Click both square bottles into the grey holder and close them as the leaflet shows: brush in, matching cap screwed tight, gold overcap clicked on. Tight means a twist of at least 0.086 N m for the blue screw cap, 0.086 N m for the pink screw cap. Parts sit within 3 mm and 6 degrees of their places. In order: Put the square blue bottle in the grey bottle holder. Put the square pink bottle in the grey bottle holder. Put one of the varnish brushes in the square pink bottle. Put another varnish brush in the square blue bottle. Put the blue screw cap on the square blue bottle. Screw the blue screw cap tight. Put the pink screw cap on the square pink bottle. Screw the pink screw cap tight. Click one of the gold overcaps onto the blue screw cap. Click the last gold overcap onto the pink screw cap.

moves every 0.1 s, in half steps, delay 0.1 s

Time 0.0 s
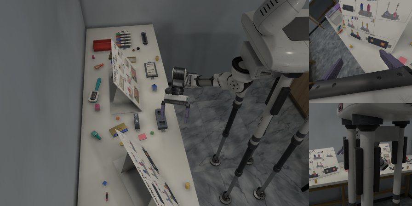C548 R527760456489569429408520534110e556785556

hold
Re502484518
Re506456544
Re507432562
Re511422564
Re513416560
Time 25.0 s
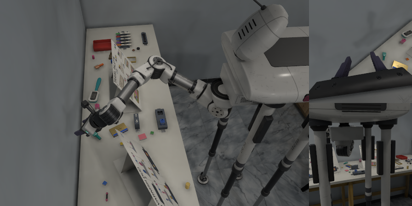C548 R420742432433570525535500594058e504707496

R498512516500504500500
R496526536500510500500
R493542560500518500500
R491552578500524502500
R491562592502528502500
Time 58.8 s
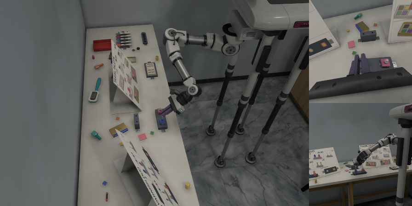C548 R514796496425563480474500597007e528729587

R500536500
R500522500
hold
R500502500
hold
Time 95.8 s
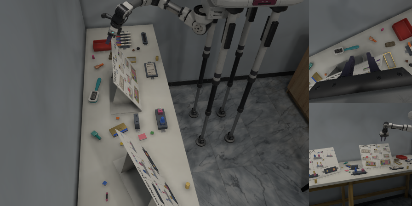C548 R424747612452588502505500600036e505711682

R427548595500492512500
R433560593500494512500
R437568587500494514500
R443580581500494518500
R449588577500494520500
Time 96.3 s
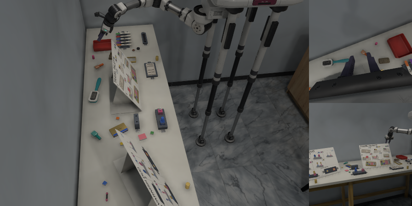C548 R408760633444583500500500600036e509724694

R457596569500494520500
R463602561500494522500
R471608554498494524500
R479612546498494524500
R487604536498494524500
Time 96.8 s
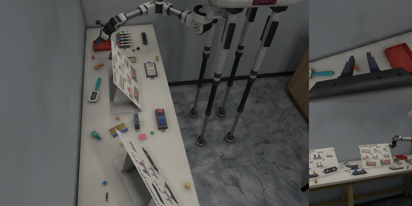C548 R398786650429571496495500600036e516743703

R494592526498496522500
R498572516498496518500
R500550508500498512500
R500526504500500506500
hold
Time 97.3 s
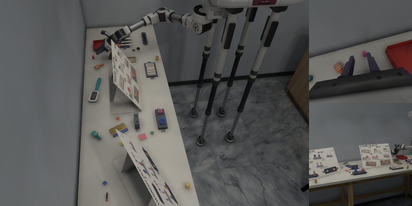C548 R397805655420559493491500600036e521758705

hold
R502500500
hold
hold
hold
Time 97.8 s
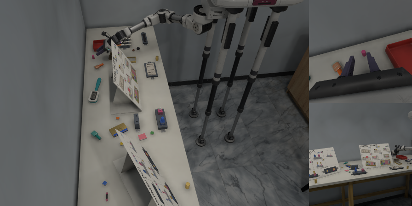C548 R397805655420559493492500600036e521758705

hold
R488514504
R476528510500500500490
R468540510
R466540508
R470536504e478508474
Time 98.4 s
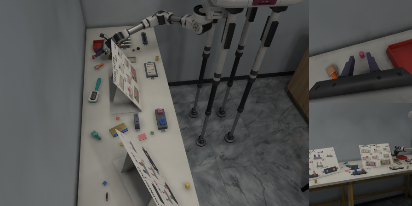C548 R391812657420559493492500600036e518761701

R476526502
R486514500
hold
hold
R500498502500500500474
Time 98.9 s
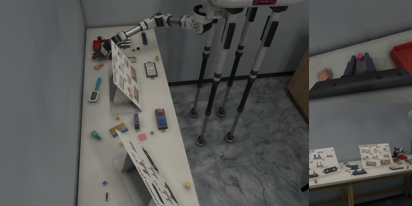C548 R388816657420559493491500600020e516762698

hold
hold
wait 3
R500484498
R504466498500498500500
R522454496500494500500
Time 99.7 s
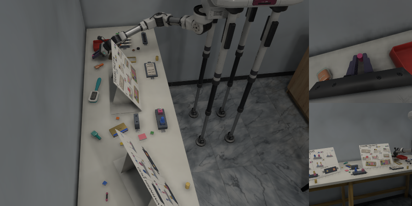C548 R388814657420559493491500600016e516760699

R546452493500490500500
R572448485500484500500e547468557
R594446477500476500500e561456567
R608446474500472500500e571450569
R616448470498470500500e573448563
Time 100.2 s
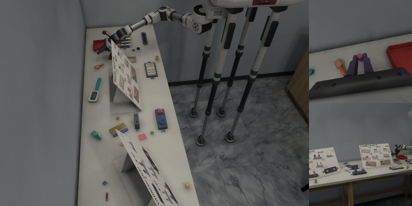C548 R404801653421559483478499598016e528751713

R618452468498470498500e569444553
R621454464500468498500e569436547
R621456460500468498500e569434541
R621458458500466500500
R619462450498466500500e562424525
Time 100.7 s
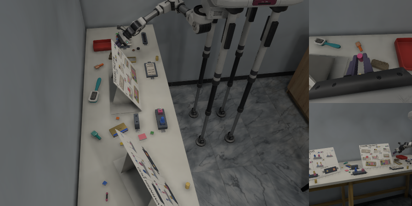C548 R434788645428559463454499589016e547737725

R617470442498464498500e552420517
R611478426500462498500e528426502
R601486411500462500500
R582502395500464500500
R562514383498466498500e444510481
